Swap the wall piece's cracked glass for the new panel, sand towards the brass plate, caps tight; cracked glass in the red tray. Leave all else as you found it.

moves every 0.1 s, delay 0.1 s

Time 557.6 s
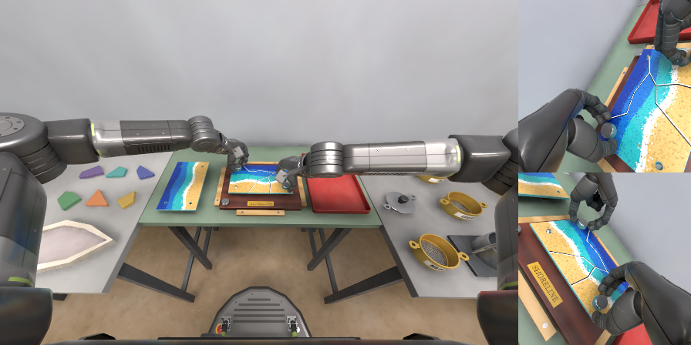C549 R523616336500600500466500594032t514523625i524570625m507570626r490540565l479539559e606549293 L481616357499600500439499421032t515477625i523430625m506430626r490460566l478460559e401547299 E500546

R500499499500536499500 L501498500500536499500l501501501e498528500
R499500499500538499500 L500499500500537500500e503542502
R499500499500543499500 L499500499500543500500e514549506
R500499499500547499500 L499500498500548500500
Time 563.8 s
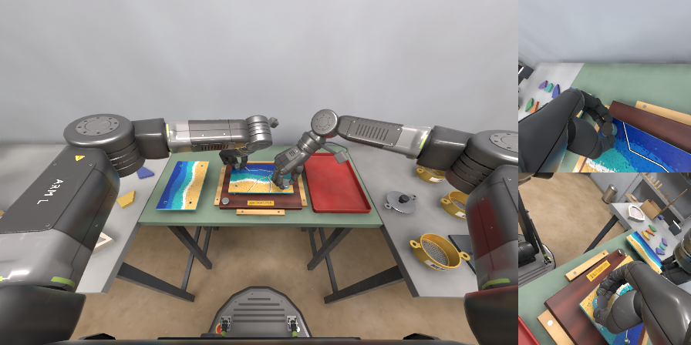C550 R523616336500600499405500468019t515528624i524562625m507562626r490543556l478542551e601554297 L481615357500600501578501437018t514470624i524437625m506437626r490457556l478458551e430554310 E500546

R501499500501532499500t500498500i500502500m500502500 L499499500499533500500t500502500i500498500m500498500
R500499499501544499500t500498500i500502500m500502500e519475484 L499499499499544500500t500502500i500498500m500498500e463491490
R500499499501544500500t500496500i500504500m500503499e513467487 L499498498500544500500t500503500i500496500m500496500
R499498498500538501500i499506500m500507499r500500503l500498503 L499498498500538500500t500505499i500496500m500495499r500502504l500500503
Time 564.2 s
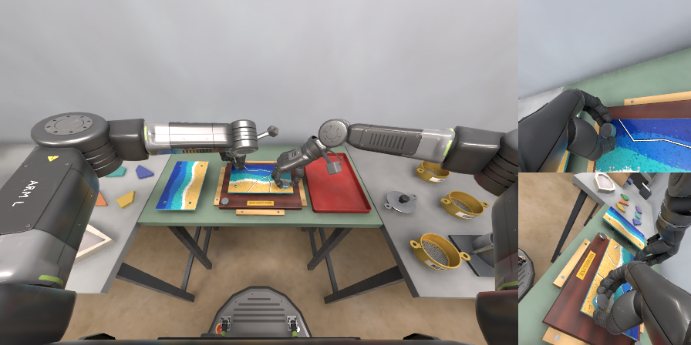C550 R523615336501600500401501514024t514526624i524565626m507565626r490543556l478542551e607550292 L481615357500600500542500409024t514473625i524434625m506435626r490457556l478458551e420552308 E500546

R499498499500533500500t501498500m500505499r500499504 L499499499500533500500t501504500m500496500l500501503
R499499498500531500500i500503500r500498507l501498506e498483498 L498500500500531500500t501502500r500502507l501502506
R499499498500531500500r500499504l501499503e503504499 L498500499500531500500i500499500r500501504l500501504
R499500498500533500500i500499500r500500504e505522499 L499499499500532500500r500500504l500500503
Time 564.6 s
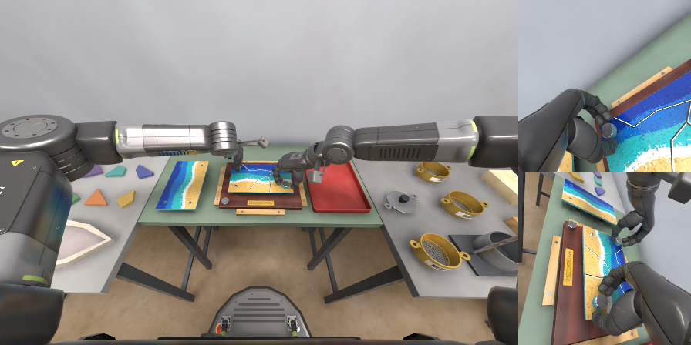C550 R523615336501600500417501555032t515524624i524570626m507570625r490541561l478540555e608539290 L481615357499600500498500400032t515477624i524431625m506430626r490459561l479460556e409551303 E500546

R500499499500534500500m500499500r500500502l500500502e503530502 L500498499500533499500r500500502l500500502
R500498500501536500500r500500502e499533505 L500498499500535499500r500500502e484493490
R500499501501538500500r500500502 L499500498499537500500r500500502
R499498501501537500500r500500502l500500502 L499498500500536500500l500500501
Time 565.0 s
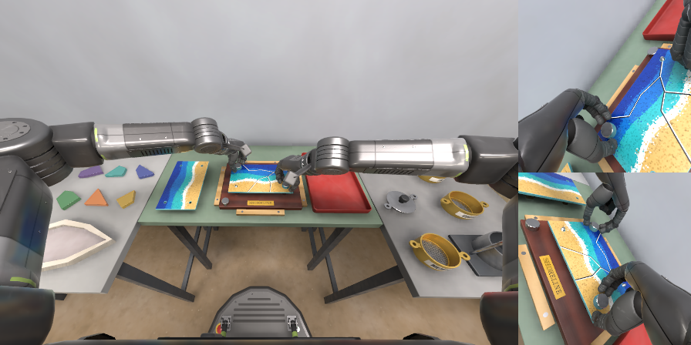C550 R523616335500600500451501587031t515524624i523570626m507570625r490541564l478540558e609549290 L481616357499600500453500412032t515477624i524430625m506430626r490459564l478460558e402550300 E500546

R499499500500524500500 L499498500500524499500r500501501e497499498
Rr500499501 Lr500501501
Ll501501501
R501499498
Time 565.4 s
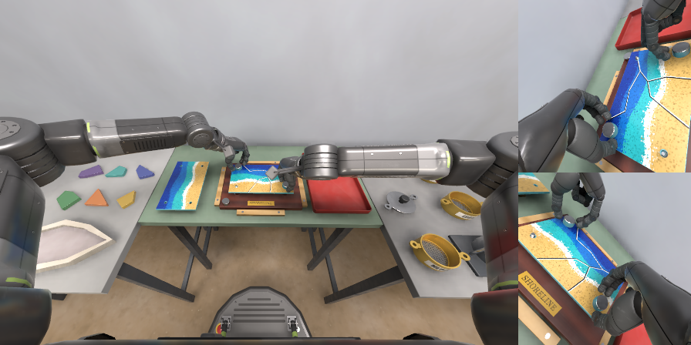C550 R523616336500600500476500597031t515524624i523570626m507570625r490541566l478539559e606553293 L481615357500600500431500428032t515477624i524430625m506430626r490460566l478460559e400549298 E500546

hold
hold
Rt500503500i500497500m500497500 Lt500497500i500502500m500503500
Rt500505500i500494500m500495500 Lt500494500i500504500m500506500
hold
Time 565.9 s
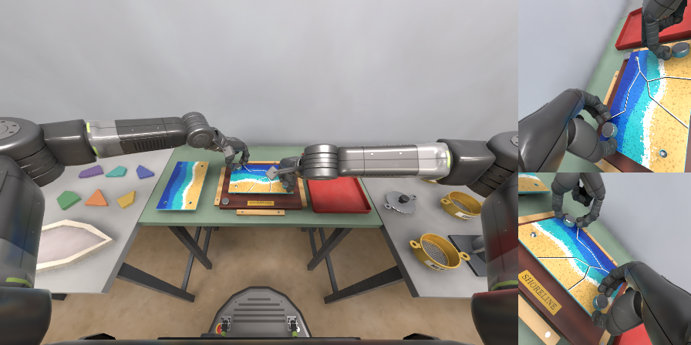C550 R523616336500600500476500597028t515525624i523568626m507568625r490540566l478540559e605553294 L481615357500600500431500428029t515475624i524431625m506431626r490460566l479461560e400549298 E500546

Rt500504500i500494500m500495500 L501499499501499500500t500495500i500504500m500506500
R500499499500499500500t500504500i500494500m500495500 L501499499501498500500t500498500i500504500m500506500
R500499499500496500500t500504500i500499500m499500500 L500499499500496500500t500501500m500506500
R500499499500490500500t500505499i500497499m499498499 L500499499500490500500i500504500m500500499
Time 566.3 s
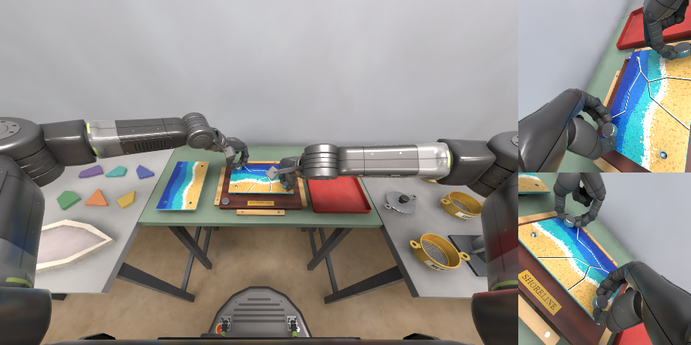C550 R523616336500600500475500597020t515528625i524563626m507564626r490540566l478540559e605553294 L481615358500600501432500427020t515472625i524436625m506438626r490460566l479461560e400549298 E500546

R500499499500482500500t501512496i499494497m499495497r500500497l501500498 L500500499500482500500t500498499i500500501m500502499
R500499499500470500500t501517494i499491496m500492496 L500500498500470500500t501490498i499502500m500505498r500500499l500500499
R501499499500460500500t501513496i499492498m500494498r500500497l501501497e514491488 L500499499500461500500t502485496i499504498m500509497r500500497l500500497
R501498499500458501500t500514496i498492498m500493498r500500497e509485491 L500498499500458500500t502488497m500508497l501500497
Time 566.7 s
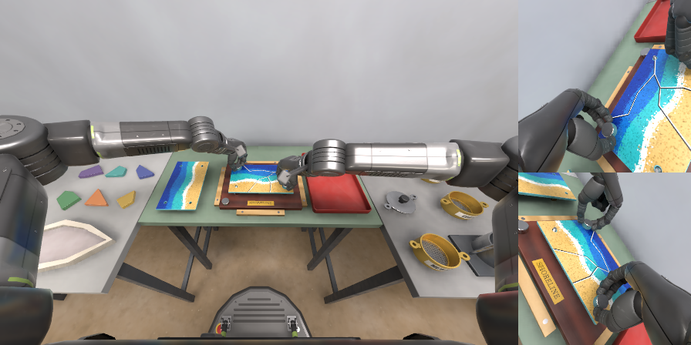C550 R523616336501600499448501585017t516531624i524562625m506563625r490540564l479540557e609552291 L481616357500600500456500410019t514471624i524437626m506438626r490460566l479461559e401548299 E500546

R500498500500461501500r500500497l501500498 L501498500501461500500t502488497i499506498m500509497r500500497
R500498500501464501500m500492497r500500497l500500498 L501498500501463500500t502486496i499507498m500509496r500500497l501499497
R500499500501464501500r500500497l500500498 L500499499500463500500t501483495m499510496e530501514
R499498500500463501500e497524504 L500499499500463500500t501482495i499507498r500500497
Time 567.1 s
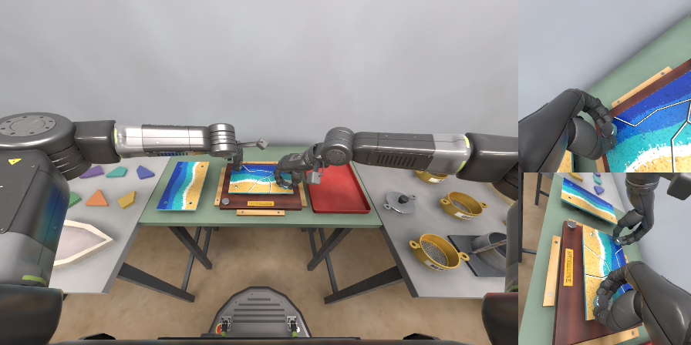C549 R523616336501600500412501547017t515531624i523562625m506563625r490540560l479540555e611549289 L481616358500600501508500400018t515471624i524438625m507439626r490460562l479461556e409549304 E500546

R499498500500459501500i499492497r500501497l500501498 L500499499500460501500r500500497l500500498
R500498499500455501500 L501498500500456501500l500500498
R499498499500458501500 L500498499500458500500r500499497l500500498e538506511
R499498499500467500500t500515495m500493497r500501499l500501498 L500498499500467500500
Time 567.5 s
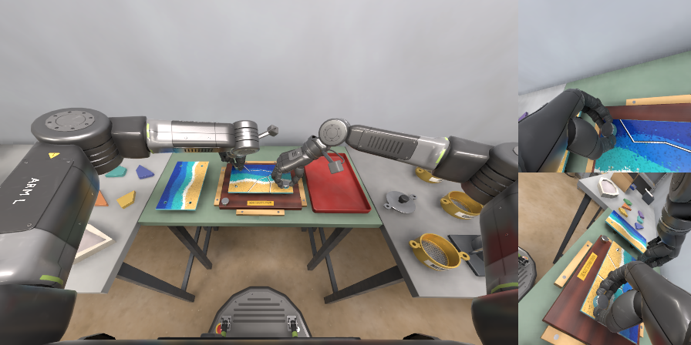C550 R523616336500600500400500494017t515530624i524561625m506563625r490541557l478541552e607557292 L481616358500600501559501420017t515470624i524438625m505439626r490460559l479460553e421550308 E500546

R499497499500478500500 L500496499500478500500
R499496499500486499500 L500496499499487500500r499499499l500499499
R499497499500493499500r499501499 L500496499499493500500
Lt501486496i499506498m501508496r500499499
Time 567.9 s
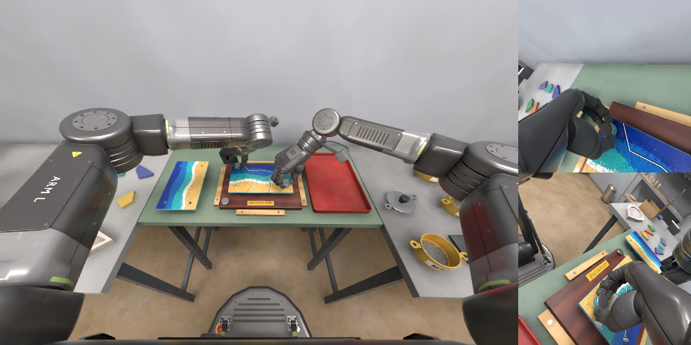C550 R523615336500600500406500466017t515530624i524561625m506563625r490542557l478542551e601560296 L481615357500600500579500439017t515470624i524438625m505439626r490459557l479460552e430551310 E500546

R499498499500499500500 Lt500488497i499505499m501507497r500498499l500499499
hold
hold
L499499499i499505498
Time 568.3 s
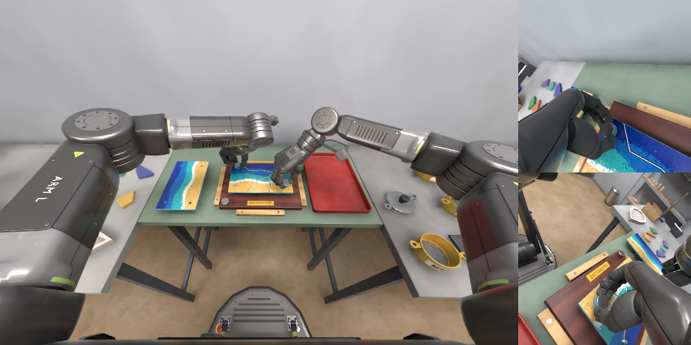C550 R523614336500600500407500464017t515530624i524561625m506563625r490542556l478542551e601560296 L481614357500600500580500441018t515471625i524438625m507439626r490457556l478458551e431551310 E500546

hold
hold
R499499498
hold
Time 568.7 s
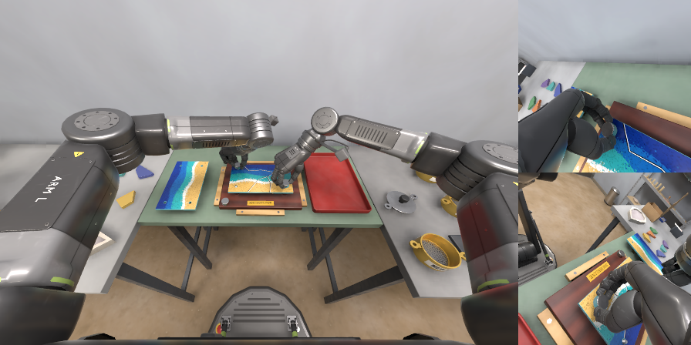C550 R523614336500600500407500464017t515530624i524561625m506563625r490542556l478542551e601560296 L481614357500600500580500440018t515471625i524438625m507439626r490457556l478458551e431551310 E500546

hold
R499498499
R499496499 L499496499500501500500
R500493499 L499493500500503500500
R501491497 L498491501501512500500
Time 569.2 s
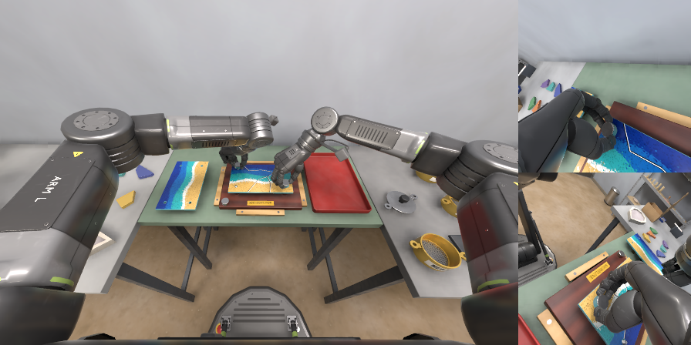C550 R523614335500600500407500464017t515530624i524561625m506563625r490542556l478542551e601560296 L481614357500600500580500440018t515471625i524438625m507439626r490457556l478458551e430551310 E500546

R503491494 L496491503501524500500
R504494491 L493494506500538500500e465491491
R505497489500499500500 L492497509499549500500e455492486
R507499488 L491499510500555500500t502486496e451495482
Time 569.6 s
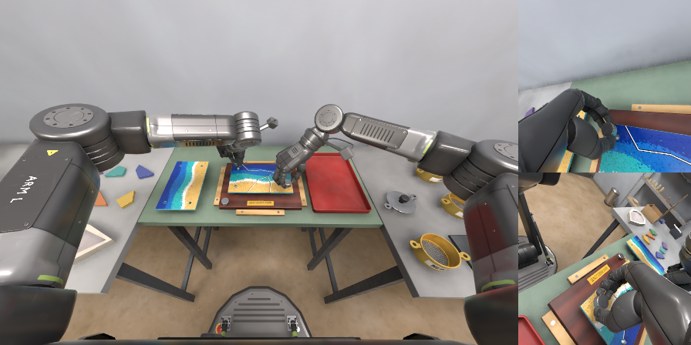C550 R524612333500600500407500464017t515530624i524561625m506563625r490542556l478542551e602558295 L479612359500600500552500415018t514471625i524438625m507439626r490457556l478458551e423549308 E500546

R508499488 L490499510500558499500t502484495i499506498m499508496e453497480
R507499489 L492498509500554499500t502483495i499507498m499509496
R506499490500499500500 L492498508500550499500t502482495m499510496e472498485
R506499491 L494499507501545499500t501483495e481499489
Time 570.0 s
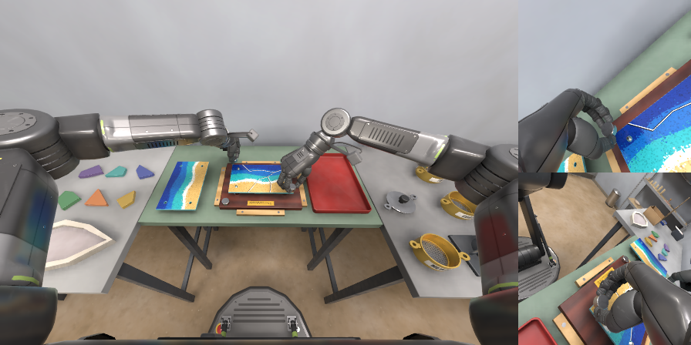C550 R527612329500600500407500463017t515530624i524561625m506563625r490542556l478542551e607558292 L477612364499600499480499402017t515470624i524438625m506439626r490457556l478458551e406547301 E500546

R506499492 L494498507501540499500
R505499492 L494498507500537499500
R505499492 L494499507500535499500
R505502492500499500500 L495502507501536500500
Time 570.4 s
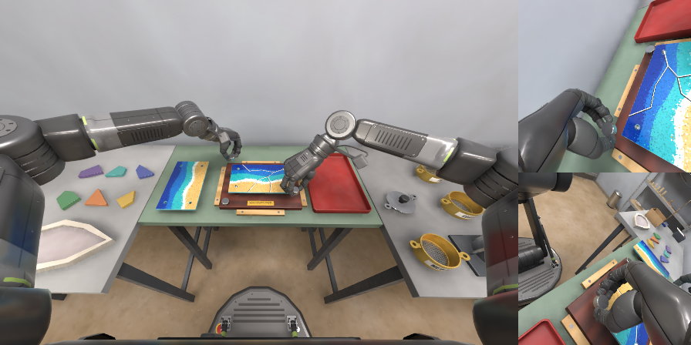C550 R529612326500600500407500463017t515530624i524561625m506563625r490542556l478542551e609558290 L474612367499600499433499426017t515470624i524438625m506439626r490457556l478458551e400548298 E500546

R505506492 L495506506501535500500
R503511494 L497511504500527499500
R502515496 L498515502500516499500
R501518498 L500518500
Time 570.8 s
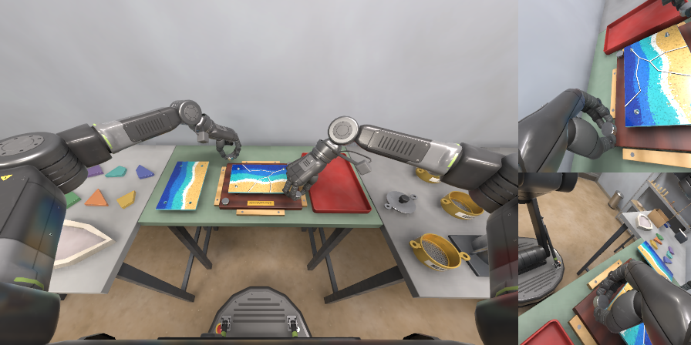C550 R531615324500600500408500462017t515530624i524561625m506563625r490542556l478542551e611560288 L473615369500600500409500459017t515470624i524438625m506439626r490457556l478458551e402557300 E500546

R500518499 L499518499t500486496m500508497
R500516499e497506502 L499516499t500489496i498505498m500507497
R500514499e498502502 L499514499
R500509499e499501501 L500510499
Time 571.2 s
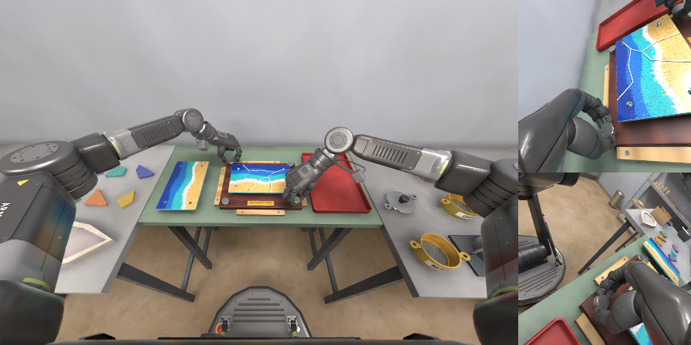C550 R531622324500600500408500462017t515530624i524561625m506563625r490542556l478542551e611563288 L472622369500600500408500461017t515470624i524438625m506439626r490457556l478458551e404562300 E500546

R500505499e498504501 L500505499t500488497
Re499502500 L500501499
R500500499
L500499498500501500500
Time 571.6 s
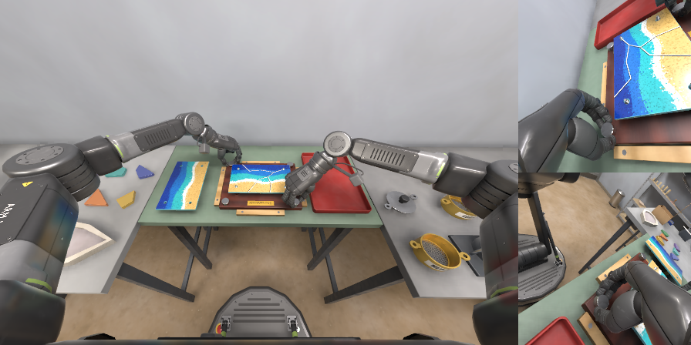C550 R531625324500600500408500462017t515530624i524561625m506563625r490542556l478542551e611564288 L472625369500600500408500461018t515471624i523438625m506439626r490457556l478458551e404563300 E500546

hold
L500499499
hold
Rt501508498i499496499m500496499 Lt500494499i500503500m500503499
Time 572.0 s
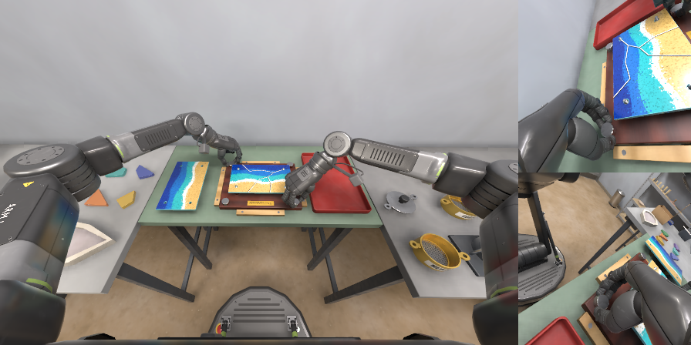C550 R531625324500600500408500462017t515530624i524561625m506563625r490542556l478542551e611564288 L473625369500600500408500462018t515471624i523438625m506439626r490457556l478458551e404564300 E500546

Rt500501500i500499500m500499500 Lt500499500i500500501m500501500
Rt500499500i500501500m500501500 Lt500501500i500499500m500499500
Rt500499500i500502500m500502500 Lt500502500i500498500m500498500
R500494499t500498500i500502500m500503500 L500495499i500498499m500498499
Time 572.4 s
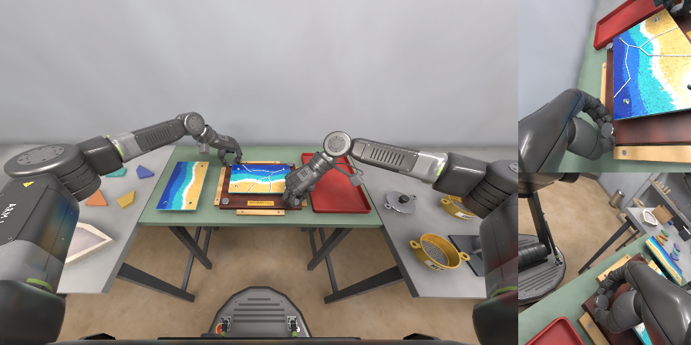C550 R531625324500600500408500462020t515528624i524563625m506564625r490542556l478542551e611564288 L473625369500600500408500462020t515472624i524437625m505437626r490457556l478458551e405564301 E500546

R500485499t500498500i500503500m500503500 L500488499t500503500i500497500m500497500
R497474499502498499500t500493500i500508500m500507500r500500503l500498503 L499477499t500506500i500493500m500491500r500501504l500501503e498486501
R493465500504494497500t500494500r500499504l500499503 L499469497500500501500
R485468500507485494500r501497504l501498506 L493469491499503506500r500502507l501502506
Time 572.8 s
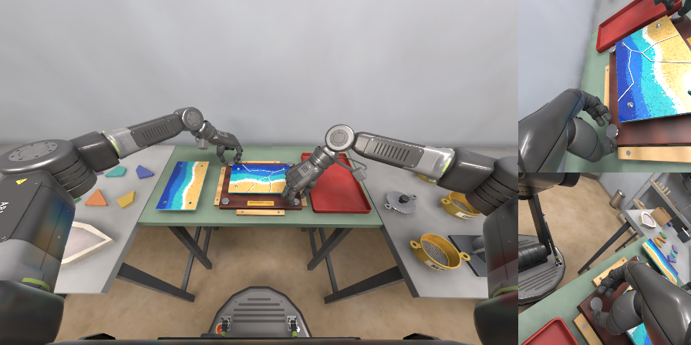C550 R531618324501600501408501460030t515524624i524568625m507570625r490542557l478541552e611561288 L472619369500600500407500462030t514477624i524431625m506431626r490458558l478459552e404561300 E500546

R475480502512475491500r500499505l500500504e470481525 L484477481497508515500i500498500m501498499l500501504
R468493503516468489500i500501500e459483530 L476487472496513521500t501500500r500500503l500500503
R466497504519465488500r500500504l500500502e454484529 L472493468495515524500r500500502l500500502
R467498503519464487500r500500502e454485525 L471497466495515525500r500500502
